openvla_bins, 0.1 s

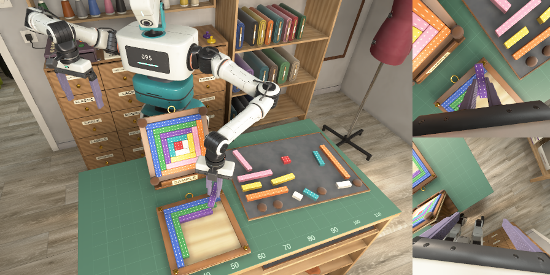R -457 -139 1036, 0 74 67, -93 -24 27, 128. L 29 207 1044, -1 73 68, 96 18 -19, 23. Base. Camera 939, 0 -74 -68

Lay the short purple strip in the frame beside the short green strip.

128 128 128 128 128 128 255 119 137 118 128 119 118 0 128 128 128
